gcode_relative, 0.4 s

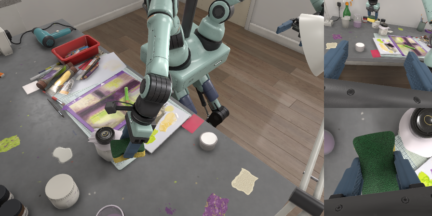R 218 -633 158, -19 -37 -91, -89 46 -1, 51. L 317 81 275, -18 -98 -7, -98 18 0, 94. Camera 612 -851 778, -51 47 -72, 68 73 -1

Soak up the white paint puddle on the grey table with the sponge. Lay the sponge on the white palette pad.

T1 G91 G1 X-76.1 Y-46.3 Z11.4 A-0.1 B0.3 C-5.1 S50.0
